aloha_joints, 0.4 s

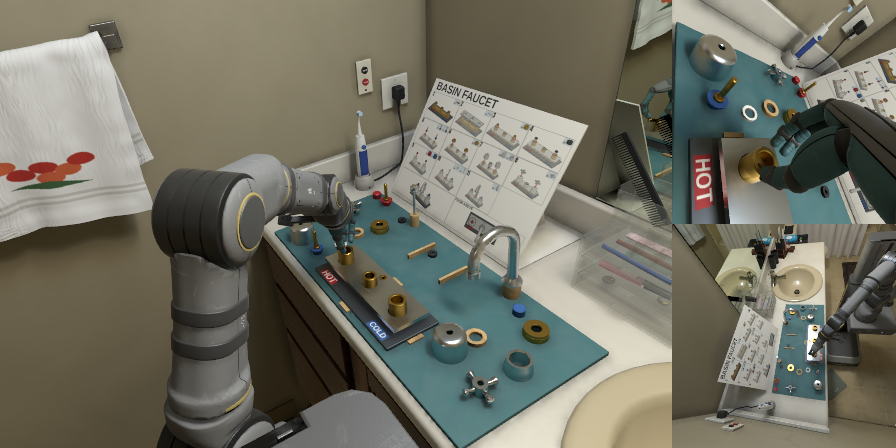R joints 59 13 13 110 -7 16 4, 404 -347 82, 5 -6 -100, 70 -71 8, 21, tips 12 22 105, 20 56 106, 5 56 105. Torso joints 450. Base. Camera -302 -14 630, 77 -35 -54, -47 -87 -11
[1.024, 0.219, 0.224, 1.923, -0.125, 0.284, 0.074, 0.26, 0.012, 0.022, 0.105, 0.020, 0.056, 0.106, 0.005, 0.056, 0.105, 0.450, 0.000, 0.000, 0.000]

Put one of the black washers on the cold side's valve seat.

[1.026, 0.212, 0.227, 1.921, -0.120, 0.294, 0.070, 0.26, 0.012, 0.021, 0.105, 0.020, 0.056, 0.106, 0.005, 0.056, 0.105, 0.450, 0.000, 0.000, 0.001]
